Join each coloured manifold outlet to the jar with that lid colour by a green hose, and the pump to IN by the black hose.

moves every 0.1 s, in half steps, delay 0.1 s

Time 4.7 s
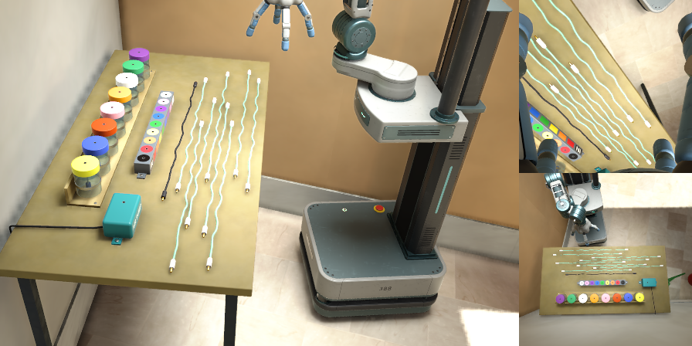C538 R528679656500600500510500401161t500407658i593500658m500593658r407500658e587623689

B500500505
hold
B500500501
hold
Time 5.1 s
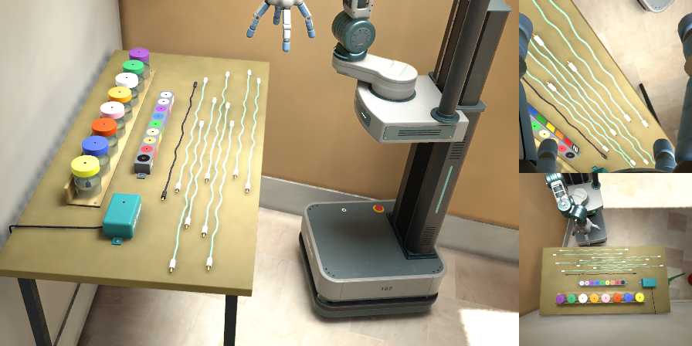C538 R528679655500600500512500401161t500407658i593500658m500593658r407500658e587623688

hold
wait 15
B503500501
B513500504
B523500508
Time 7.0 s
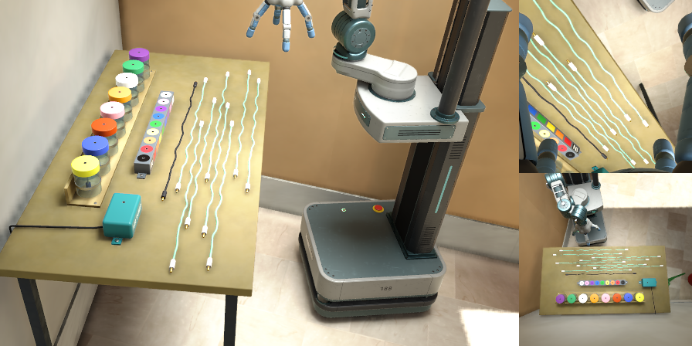C538 R528679655500600500512500401161t500407658i593500658m500593658r407500658e587623688

B525500509
B515500506
B504500503
B499500503
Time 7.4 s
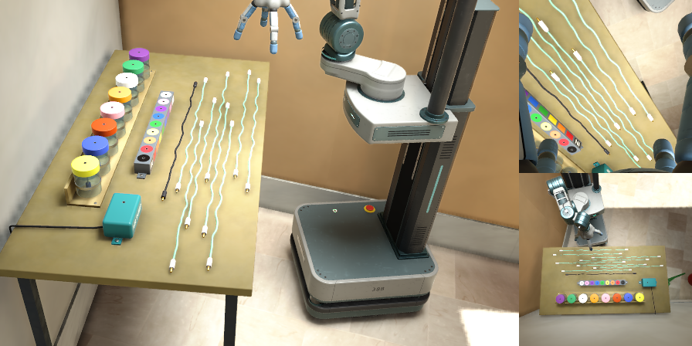C538 R519679651500600500514500401161t500407658i593500658m500593658r407500658e577623686

B500500505
B501500508
B502500511
B502500513
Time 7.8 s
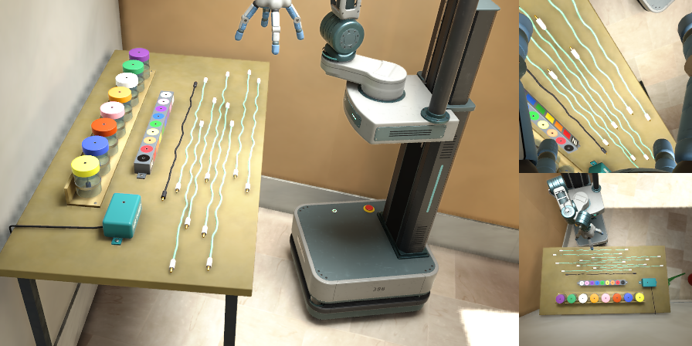C538 R520679649500600500516500401161t500407658i593500658m500593658r407500658e577623685

B502500514
B502500515
B503500516
B503500517
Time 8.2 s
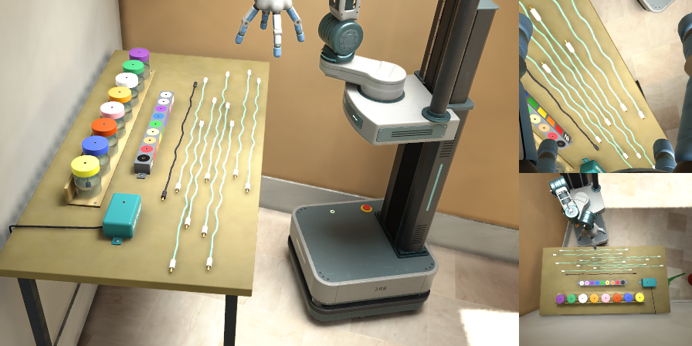C538 R520679644500600500520500402161t500407658i593500658m500593658r407500658e576623682

B502500517
B502500517
B503500516
B503500515
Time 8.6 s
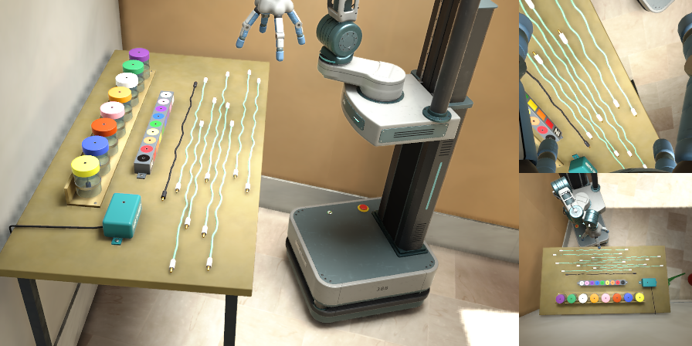C538 R520679639500600500525500403161t500407658i593500658m500593658r407500658e574623679

B502500513
B501500511
B501500509
B501500507
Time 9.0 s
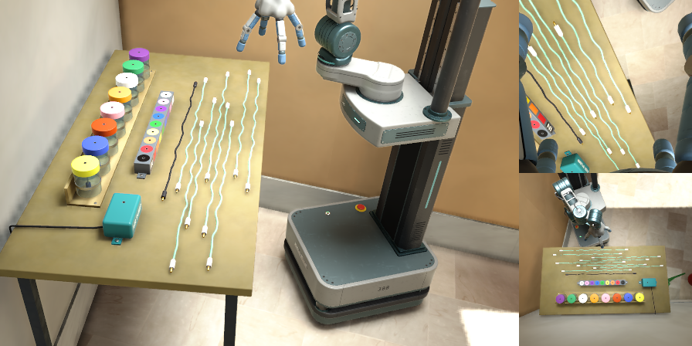C538 R521679634500600500529500404161t500407658i593500658m500593658r407500658e573623677

B501500505
hold
hold
hold
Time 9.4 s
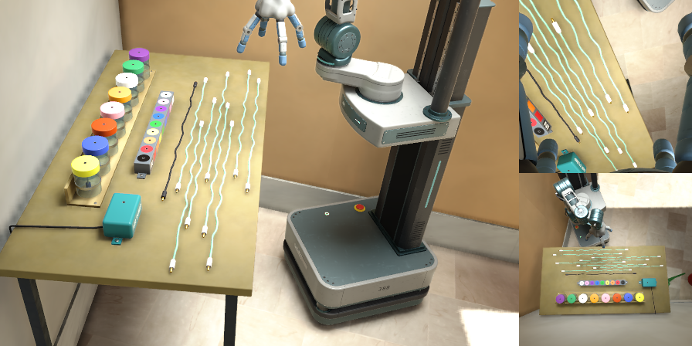C538 R521679633500600500530500405161t500407658i593500658m500593658r407500658e572623676

hold
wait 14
B502500502
B511500509
B524500519
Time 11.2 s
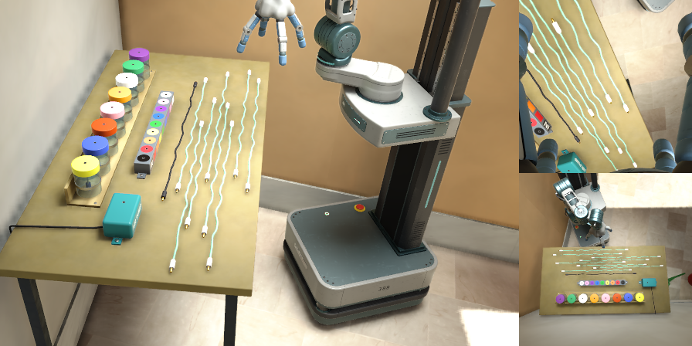C538 R521679633500600500530500405161t500407658i593500658m500593658r407500658e572623676

B530501525
B523501520
B509500510
B501500508
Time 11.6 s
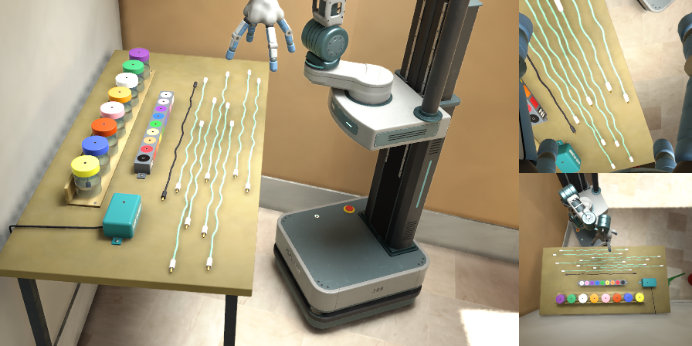C538 R512680622500600500536500407161t500407658i593500658m500593658r407500658e562623669

B501500519
B503500534
R500502496 B505500547
B506500556
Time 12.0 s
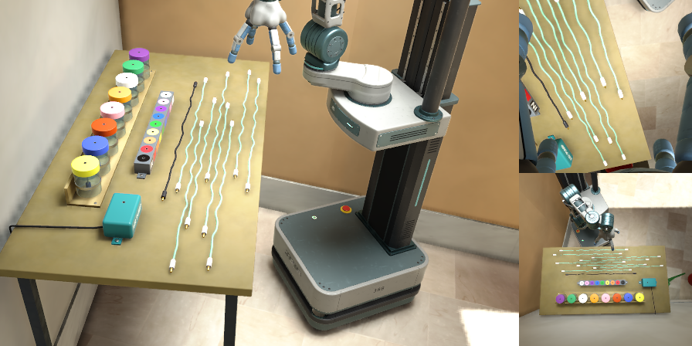C538 R515679617500600500540500409161t500407658i593500658m500593658r407500658e561623666

B506501564
R500500498 B507501570
R502498498 B508501574
B508501576
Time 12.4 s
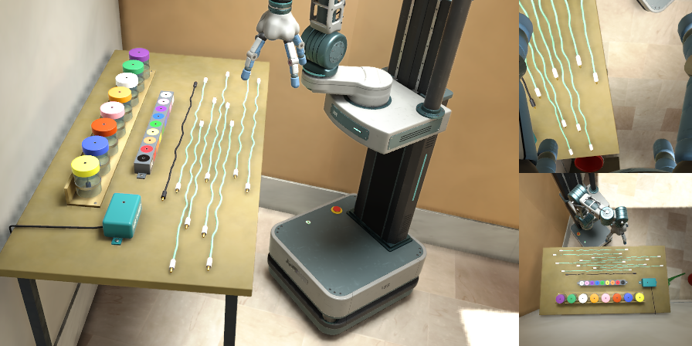C538 R524679597500600500557500418161t500407658i593500658m500593658r407500658e559623654

B507501576
B507501574
B507501569
B507501562
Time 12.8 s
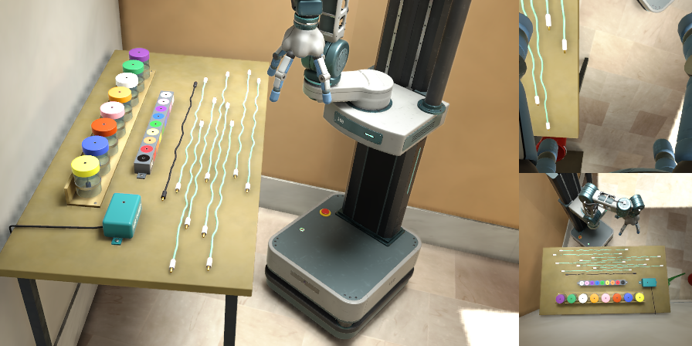C538 R539679576500600500574500433161t500407658i593500658m500593658r407500658e561623639

B505501554
B504501544
R498500502 B503500532
B502500520
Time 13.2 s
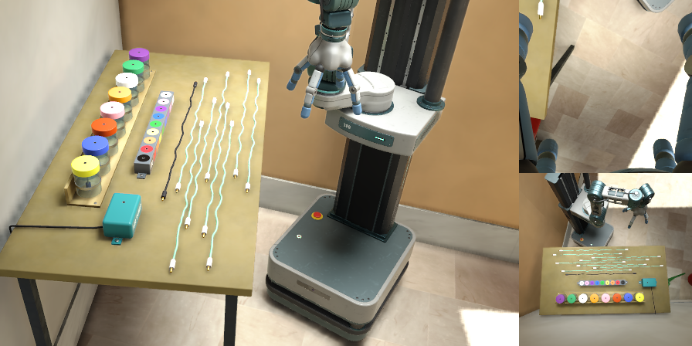C538 R553679562500600500584500446161t500407658i593500658m500593658r407500658e564623629

hold
R498500502 B501500496
B503500484
B506500471
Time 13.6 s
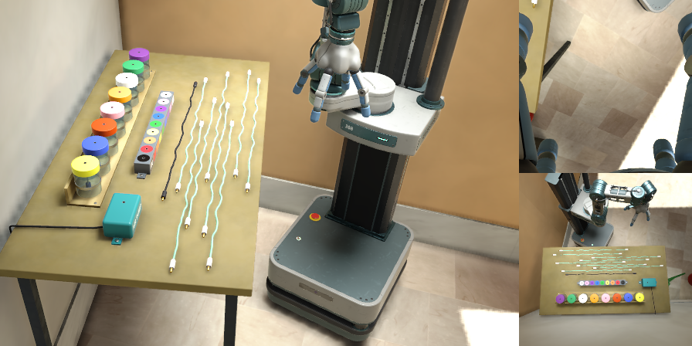C538 R555679560500600500586500449161t500407658i593500658m500593658r407500658e564623626

B508500460
R498500500 B509500450
B511500442
R498500502 B513500435
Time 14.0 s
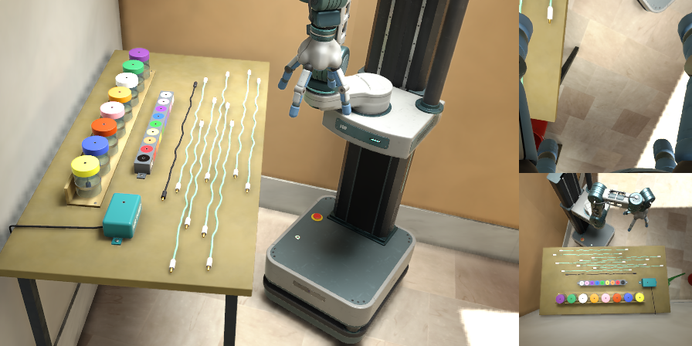C538 R543679564500600500580500440161t500407658i593500658m500593658r407500658e559623629

B514499429
B514499423
B515499420
B516499420
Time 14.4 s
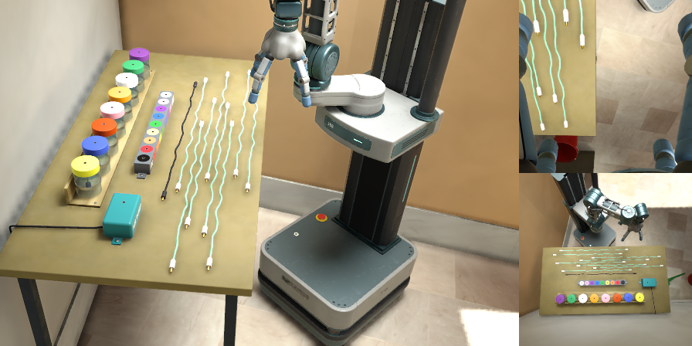C538 R521679576500600500566500425161t500407658i593500658m500593658r407500658e551623636

B516499420
B515499421
B514499425
B514499431
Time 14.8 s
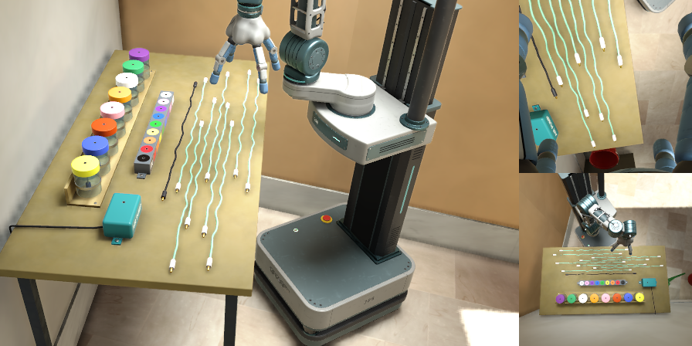C538 R500679593500600500547500412161t500407658i593500658m500593658r407500658e543623645

B513499439
B511499447
B508500457
B506500467
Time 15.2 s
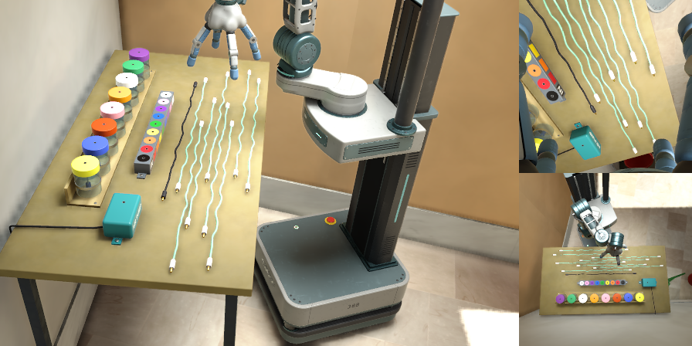C538 R487679611500600500529500404161t500407658i593500658m500593658r407500658e539623654

R502498498 B504500478
B503500490
R502500498
hold
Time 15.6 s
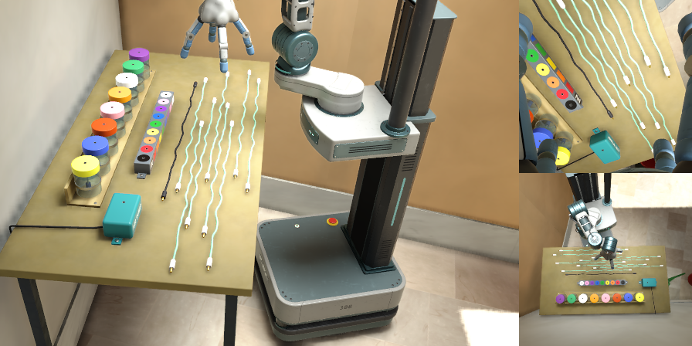C538 R483679618500600500522500403161t500407658i593500658m500593658r407500658e537623657

hold
hold
hold
hold
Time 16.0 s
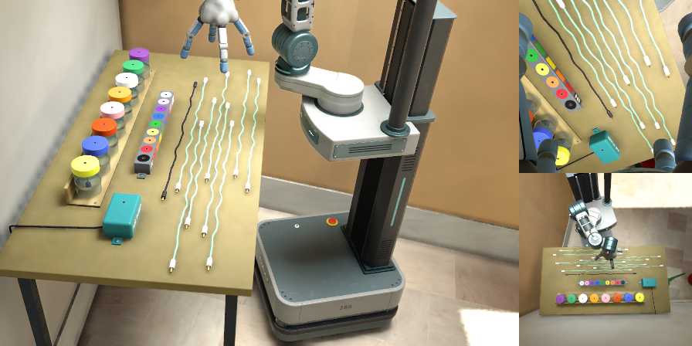C538 R483679618500600500522500403161t500407658i593500658m500593658r407500658e537623657

Re507500509
hold
Re513500511
hold
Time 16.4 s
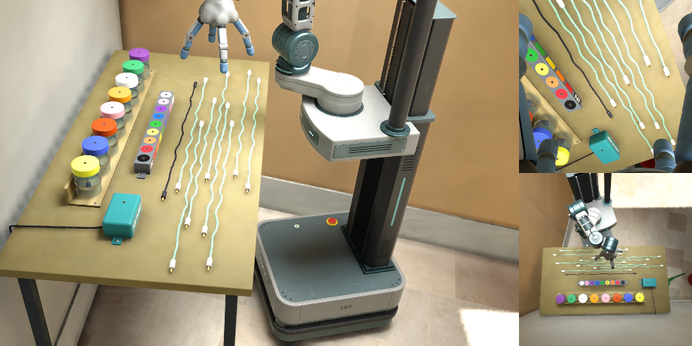C538 R483679618500600500523500403161t500407658i593500658m500593658r407500658e538623658

Re518500499
R501502512498500502500t500512500i488500500m500488500r512500500e537502491
R505510534494498506500e555506508
R510526553491494515500t500511499i489500499m500489499r511500499e571510537
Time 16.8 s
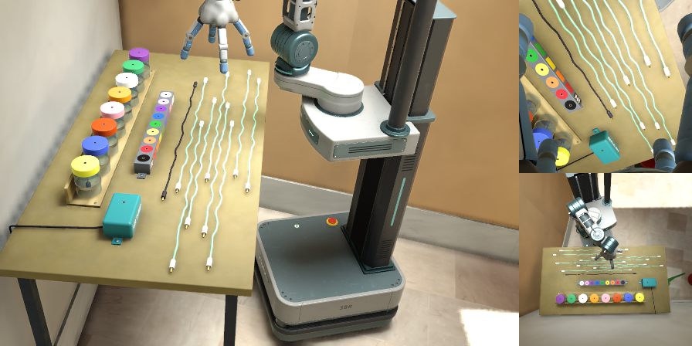C538 R483680619500600499523499403161t500410658i590500658m500590658r410500658e542623658

R512554573486488527500t500510499i490500499m500490499r510500499
R514582579489482535500t500512500i489500500m500489500r511500500
R514598577497480536500t500512500i488500500m500488500r512500500
R511596567506480530500t500513500i488500500m500488500r512500500
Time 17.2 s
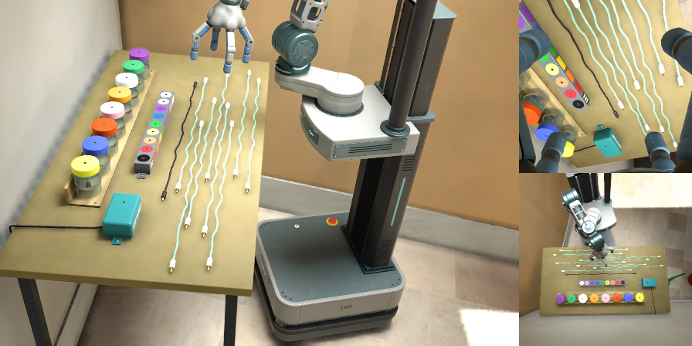C538 R485691631484598491531496405130t500426657i575500657m500575657r425500657e560627669

R508578550518484519500t500512500i488500500m500488500r512500500
R507560538525488508500t500512500i488500500m500488500r512500500e490506529
R505554532528488502500t500512500i488500500m500488500r512500500e457484536
R505558536536490497500t500512500i488500500m500488500r512500500e425468520
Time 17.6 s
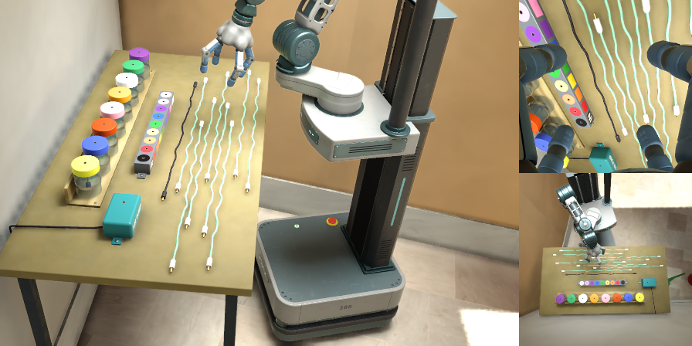C538 R486707643471596497542510410100t500442657i561500658m500561658r439500658e569631676

R505566538547490490500t500512500i488500500m500488500r512500500e404462475
R503566534555492484500t500512500i488500500m500488500r512500500e392464428
R503564532558494477500t500512500i488500500m500488500r512500500e387476393
R503562532558496475500t500512500i487500500m500487500r512500500e387496370
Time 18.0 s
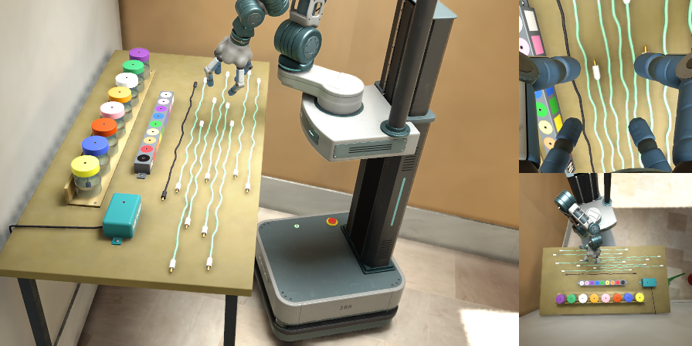C538 R487720652477594524550533420070t500458657i547500658m500547658r453500658e551624673

R502562530556498474500t500512500i487500500m500487500r513500500e393522362
R502564528556500474500t500507500i487500500m500487500r513500500e398546358
R502566530554500472500t500505500i492500500m500493500r511500500
R502564530548502474500t500503500i494500500m500494500r506500500
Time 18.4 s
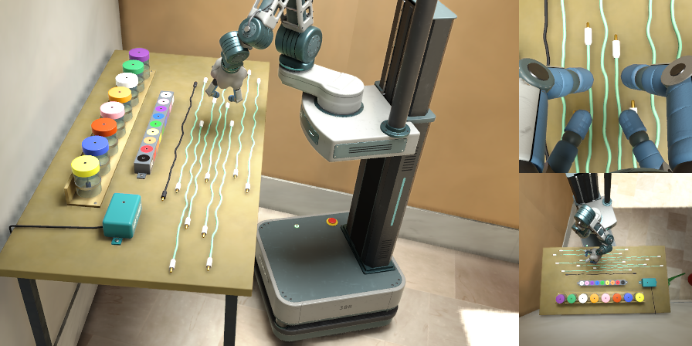C538 R488733659493580560560551438041t500472658i531500658m500531658r468500658e528628645

R502558528536502479500t500504499i494500498m500494498r506500498
R504540522523500488500t500512495i482500492m500482492r516500492
R503518512510500495500t500501500i499500500m500499500r501500500
R500504502t500497502
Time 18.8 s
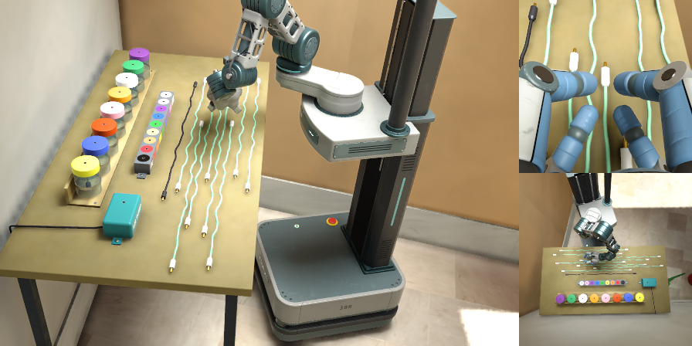C538 R489744665505561579568556453024t500479656i521500655m500521655r479500655e512642624

hold
hold
R503524516t500505500i494500501m500494501r506500501
R504548528i490500500m500489500r510500500
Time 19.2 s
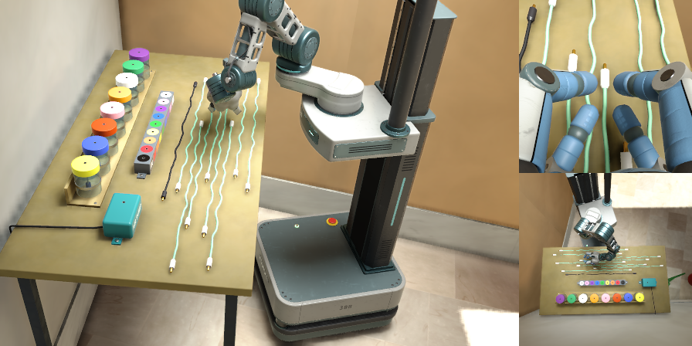C538 R489744666505560580568557453029t500476658i524500657m500524657r476500657e511643623

R502556528t500506500i495500500m500495500r505500500
R499546516498498500500t500506500i494500500m500494500r505500500
R501528508t500501499i498500499m500498499r502500499
Rt500504498i493500497m500492497r508500497
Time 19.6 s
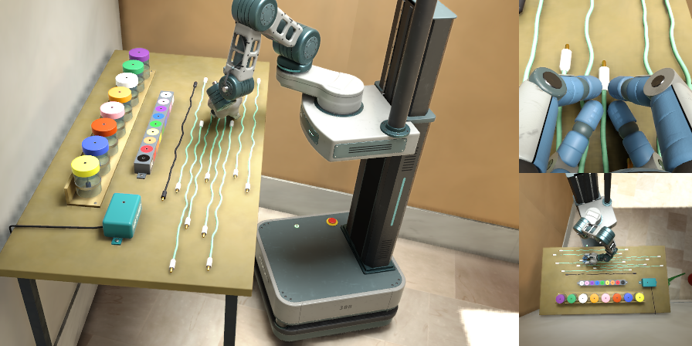C538 R490754670505560580568557453015t500483658i517500658m500517658r484500658e506650622

Rt500501500i499500500m500499500r501500500
Rt500503499i496500498m500496498r504500498
Rt500505498i493500497m500493497r507500497
Rt500503498i494500497m500494497r505500497
R500498500t500497500i503500499m500502499r497500499
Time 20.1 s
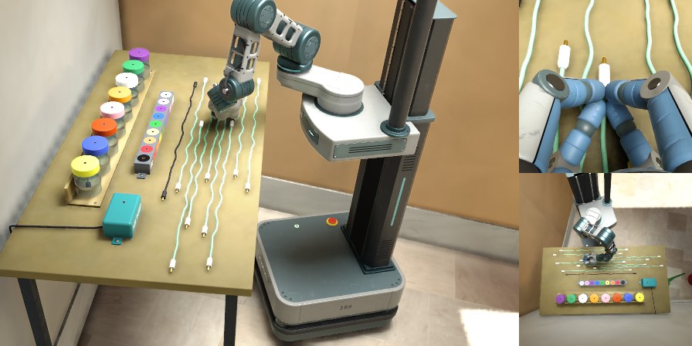C538 R490756671505560580568556453005t500487656i511500656m500511656r489500656e506650622

R500496500t500490501i511500501m500511501r489500501
R500494504t500489502i513500502m500513502r487500502
R501492518
R501492540
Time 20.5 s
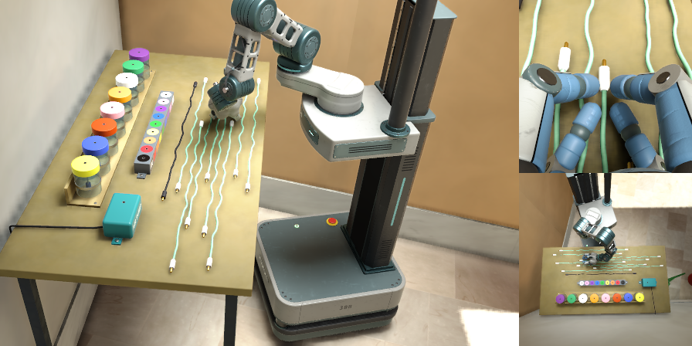C538 R490755671504560580568556453025t500478657i521500657m500522657r479500657e506650622

R502498546
R503508532
R501512512
R500508502
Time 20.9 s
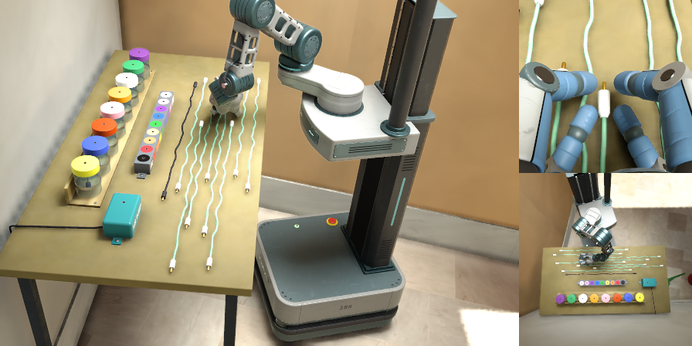C538 R490755679505560580568556453030t500476658i525500658m500525658r476500657e505649627

hold
Rm500501500
Rr498500501
Rt500506500i494500500m500495500r504500501
R500506502t500503499i498500499m500499499r500500501
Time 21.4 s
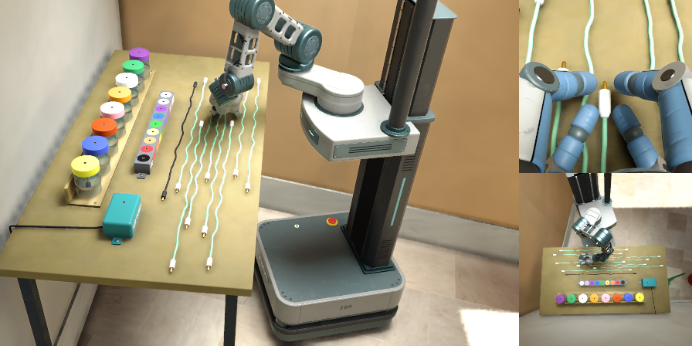C538 R490755679504561579568557453029t500476658i524500658m500523657r477500657e505650626

R498508502t500505498i493500497m500494498r505500498
Rt500506497i490500496m500490496r509500496
Rt500506498
R502500502r506500498
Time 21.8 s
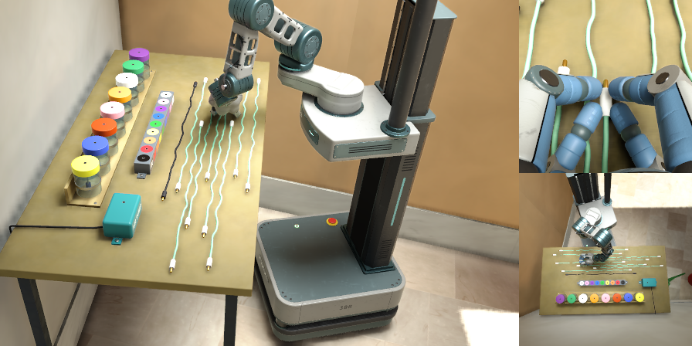C538 R490756679504561579568557453017t500483655i515500655m500519656r483500655e505650626

R502492502t500500501i499500500m500494498r503500499
R500478502t500499501r504500499
R498464500
R492446501t500501499
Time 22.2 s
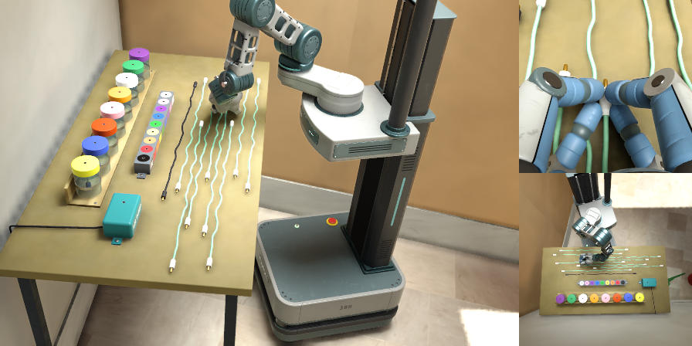C538 R490753679504561579568556453015t500485656i513500654m500519656r482500656e505649627

R488436501
R490454501
hold
hold
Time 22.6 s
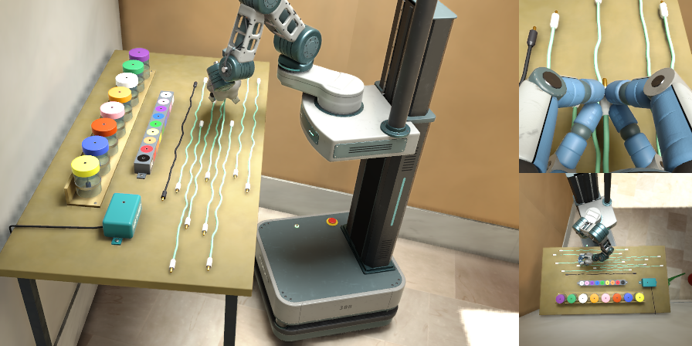C538 R488743679504561579568556453013t500486655i513500654m500518656r482500656e510641632

R500500498
hold
hold
hold
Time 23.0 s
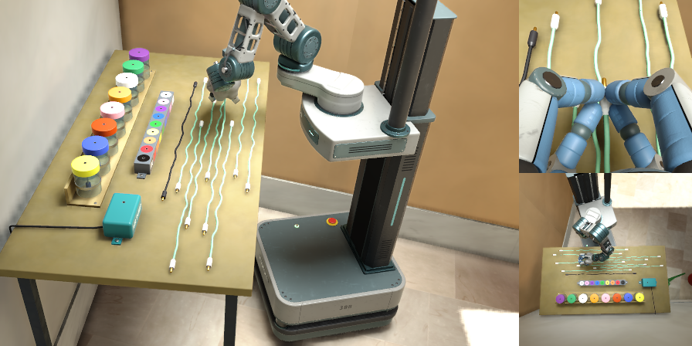C538 R488743679505560580568556453013t500486655i513500654m500518656r482500656e510641631

R496480500
R492460501498500504500
R482452501490506525500
R472456502481512544500r505500498
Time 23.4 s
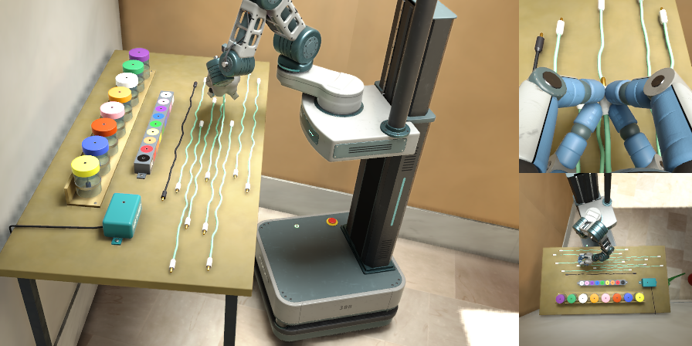C538 R487738679503562579566558452012t500486655i513500654m500516656r483500656e512638633

R464466505476516554500i499500499m500496498r504500498
R460478503474518554500t500501500i498500499m500496498r503500498
R462488501472520552500t500499503i502500504m500502503r499500503e545486563
R464492499472520550500t500499503e545492559
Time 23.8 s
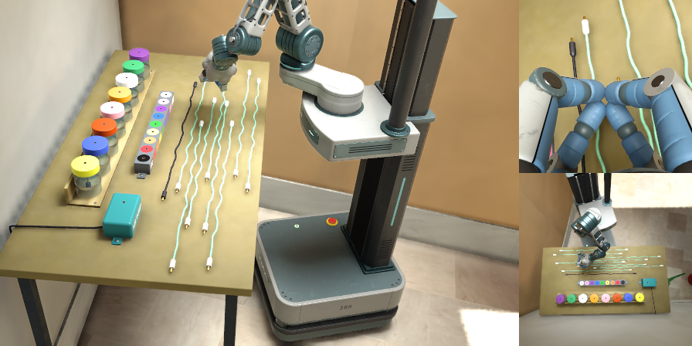C538 R479732679487572568535568435007t500486655i512500654m500512654r488500654e522630646

R466494503470522551500t500500502i501500503m500501503
R464496501466522549500t500502499i498500499m500498499r502500499
R466498501464524547500t500501500i499500500m500501500r499500500
R468498501463524545500m500500501r500500501
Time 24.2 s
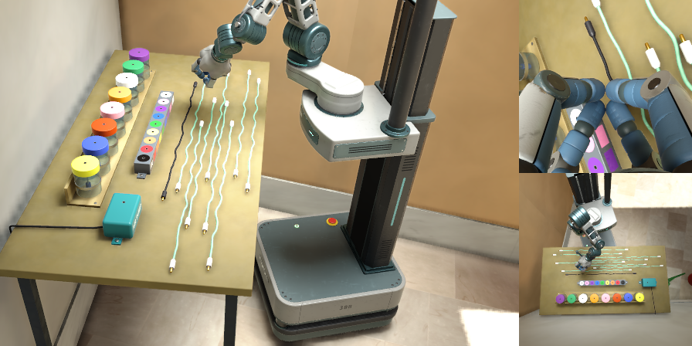C538 R471731679469578555500557418008t500486657i513500657m500514656r487500656e530628657

R466498501461524541500m500500501e529498542
R466500501459526539500e527500540
R466500505457526538500e523500536
R464504503455526536500e517498533
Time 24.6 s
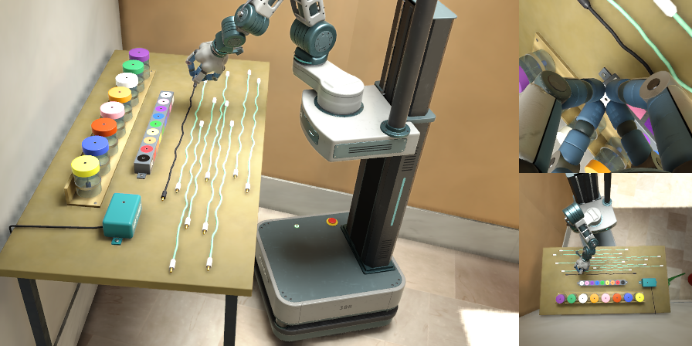C538 R463731679454580540470529409009t500486658i513500657m500514657r486500658e536627665

R462504503455528534500e510502529
R462506505452528532500
R460508505452528528500
R456512505450528526500
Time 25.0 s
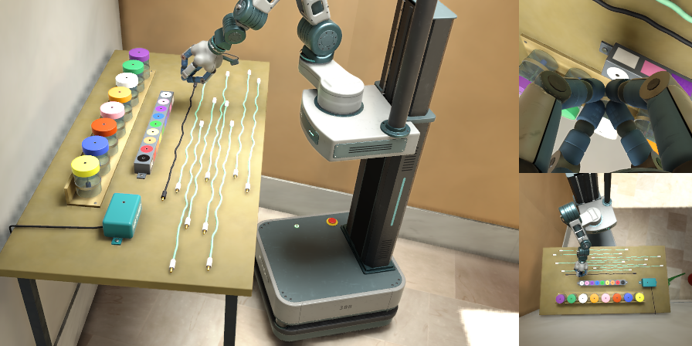C538 R455732679442578525450489414009t500486658i513500657m500514657r486500658e538627671

R450518506448526524500
R448526506451526520500
R458534505467518513500
R472536502482508505500
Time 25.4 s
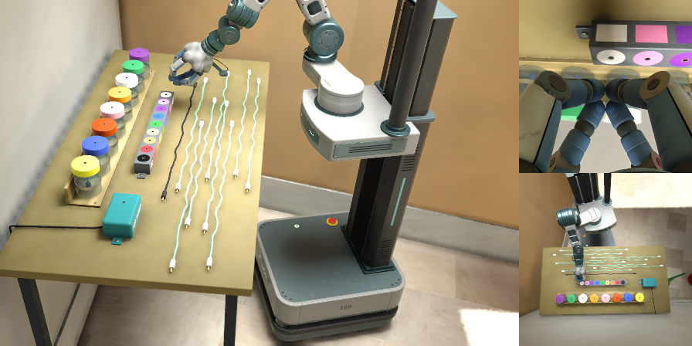C538 R445736680433574511439454435009t500486658i513500657m500514657r486500658e533630676

R488524501
hold
hold
hold
hold
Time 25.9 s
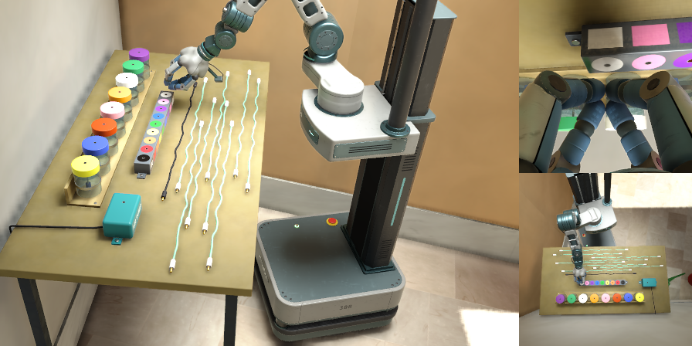C538 R442740680432573509439450438009t500486658i513500657m500514657r486500658e528633677

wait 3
R526496498510494497500t500489500i511500500m500511500r489500500
R552494494521488492500
R563490489535482487500t500492500
R561488487547476482500
